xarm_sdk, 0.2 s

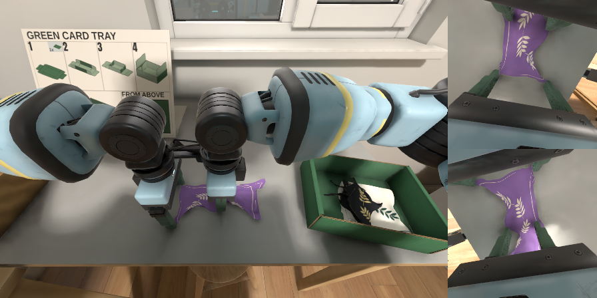R 437 6 799, 1 2 -100, 100 3 1, 48. L 425 109 793, 0 -5 -100, -100 0 0, 94. Base. Head 0 46. Camera 240 -1 1149, 70 0 -72, 0 -100 0
right.set_servo_cartesian([436.8, 6.3, 798.5, 179.5, -0.9, 91.8])
right.set_gripper_position(374)
left.set_servo_cartesian([424.8, 108.9, 792.7, -179.7, -2.9, -89.9])
left.set_gripper_position(725)
base.move(0.0, 0.0, 0.0)
head.move(-0.1, 45.8)

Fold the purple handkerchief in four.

right.set_servo_cartesian([440.8, 10.5, 795.5, 179.7, 0.2, 92.2])
left.set_servo_cartesian([425.7, 112.8, 778.8, -180.2, -1.9, -89.8])
left.set_gripper_position(729)
base.move(0.1, 0.0, 0.0)
